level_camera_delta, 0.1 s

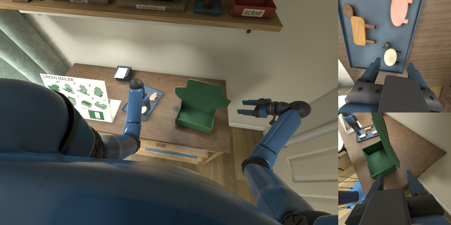R 413 613 382, -60 65 46, 61 -1 80, 64. L -178 763 480, 1 100 0, 88 -1 -47, 75. Base. Camera 833, 0 87 49, 100 0 0

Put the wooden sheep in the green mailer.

R507494499503492501500 L493509501500500501500 B500500500
